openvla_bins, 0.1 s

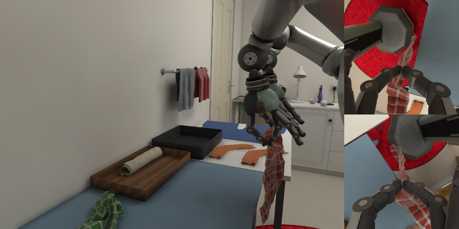R 378 33 887, 14 99 3, 61 -7 -79, 0, tips 0 -8 145, 23 87 141, 0 8 146, -23 87 142. L 269 72 676, 24 95 18, -89 14 43, 0, tips 0 9 146, 23 -78 145, 0 -6 148, -23 -89 140. Camera 448, 0 -98 -19

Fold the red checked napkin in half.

127 142 132 126 128 128 0 128 128 128 128 128 128 128 128 128 128 128 128 126 142 131 126 128 128 1 128 128 128 128 128 128 128 128 128 128 128 128
